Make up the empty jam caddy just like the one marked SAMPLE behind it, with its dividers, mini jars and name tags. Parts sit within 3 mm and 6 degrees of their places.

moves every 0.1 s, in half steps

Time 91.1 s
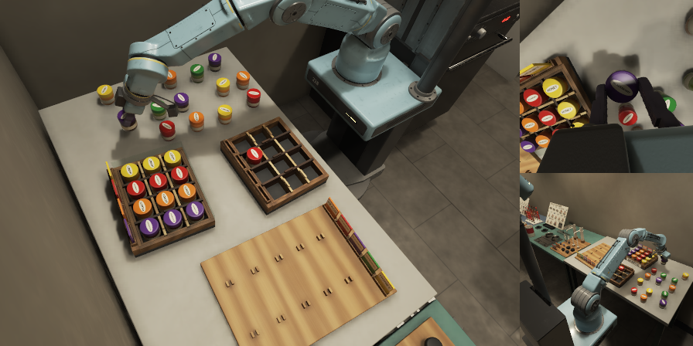C557 R435693405461591491477499597040e524618435

R618478458502460494500
R622484456500460493500
R621486458499460494500
R618490458501460496500
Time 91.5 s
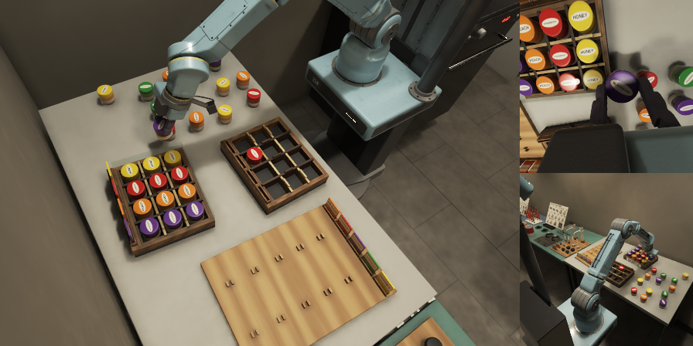C557 R461690395468593481449500586040e536600438

R619492457500458497500
R621494455497458498500
R621496458496460499500
R622500456497460500500
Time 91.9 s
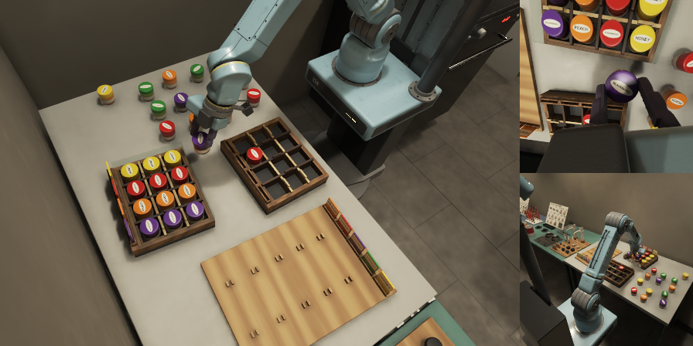C557 R487689386476593471425502566040e545590442

R623502455496458502500
R622502456493458502500
R621504458492460504500
R621508458492460504500
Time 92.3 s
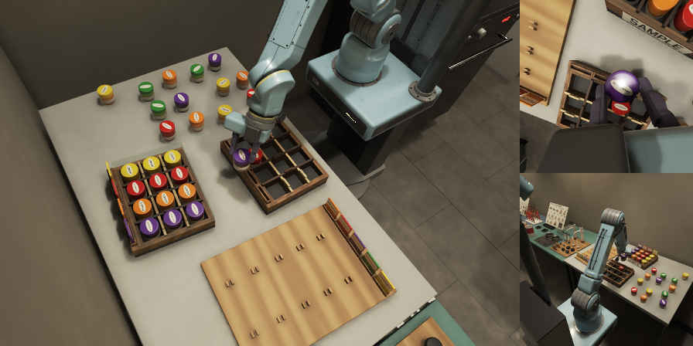C557 R514690376484590460408502540040e551585444

R613510459495468504500
R598512466496480502500
R575514473496488502500
R542512487
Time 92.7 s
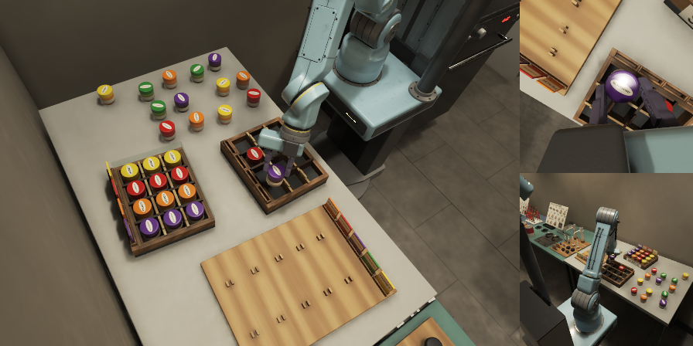C557 R532692369489589456404501527040e557584440

R519508494
R508506496
hold
hold
hold
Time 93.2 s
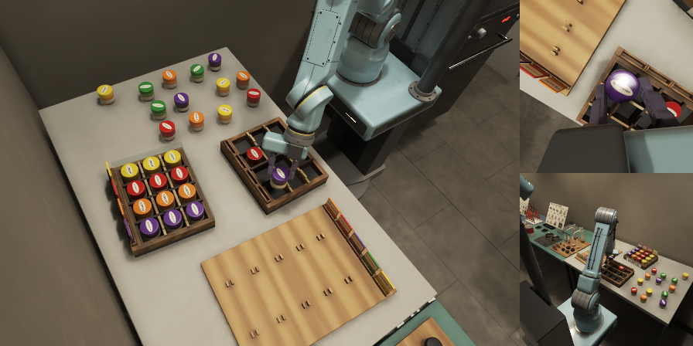C557 R534693369489589456404501527040e558584438

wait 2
R502506501500502500500
R502516501503504500500
R502530501
R500538500500502500500
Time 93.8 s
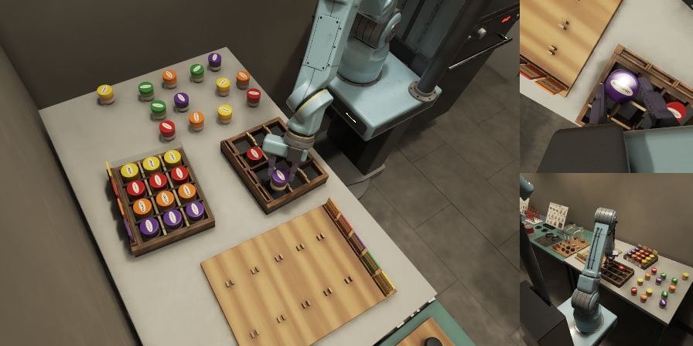C557 R534696369488589457404501528040e558586436

R499542502
R500542500
R500532500
R500520500
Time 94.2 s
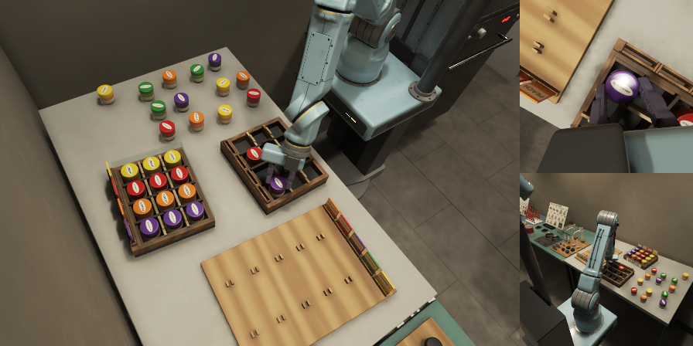C557 R534705369488589457404501529040e554591432

R500510500
R500508500500500500510
R500504500500500500509
hold
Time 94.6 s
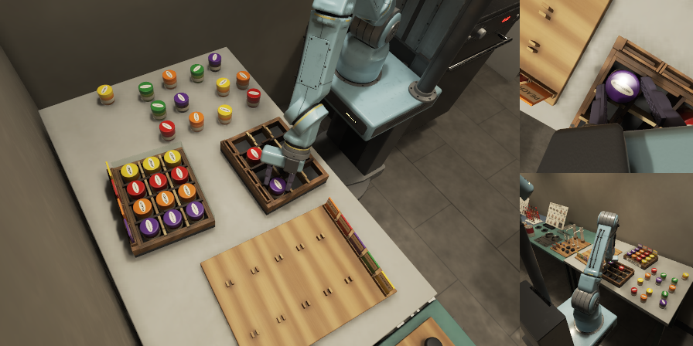C557 R534707369488589456404501529049e553592431

hold
hold
hold
R503490500
R504480498
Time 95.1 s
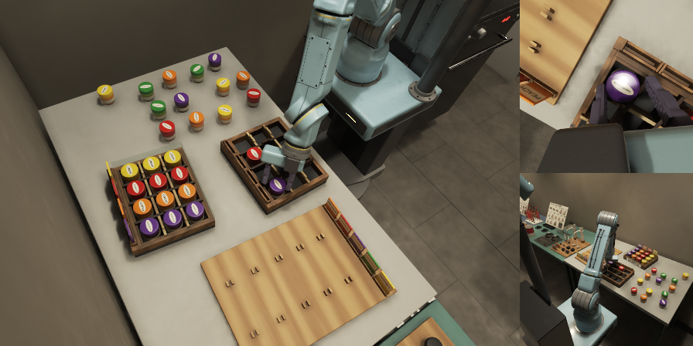C557 R535706369488589456404501529050e554591431

R499470502
R487466508501502498500
R462470521501508498500
R435478537504512498505
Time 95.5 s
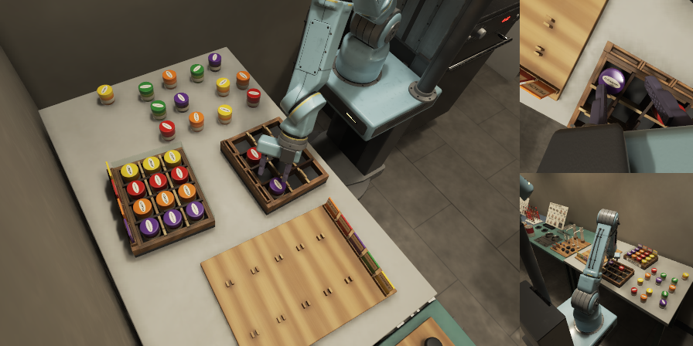C557 R529699372487590458406502533050e555587436

R412486552505516496500
R399490559504520495500
R391494563504522495500
R391496563506522495500
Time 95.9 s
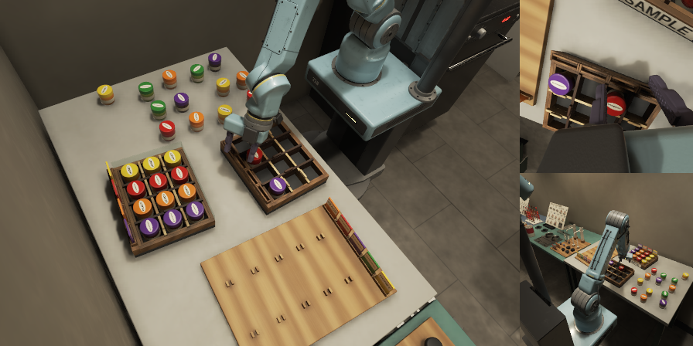C557 R510698383485591462411503545055e546587445

R395498561505520496500e465512524
R392500562505522496500e464516521
R391504563505522496500
R392504562504522498500
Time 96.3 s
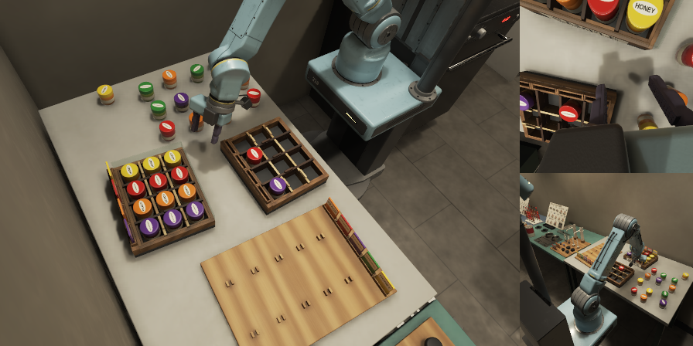C557 R484698399482593469420504560055e538591451

R392502562504522498500
R392502562504522498500
R395506561503522500500
R393506563503522500500
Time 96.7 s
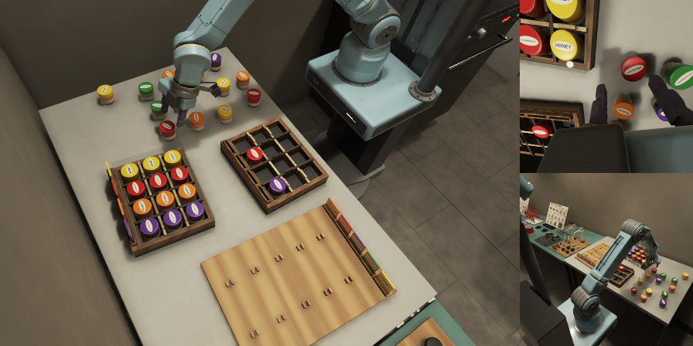C557 R461698412478594475431503573055e529598455

R391506563503522500500
R392506562504522501500
R392508562504522501500
R395508561503522500500
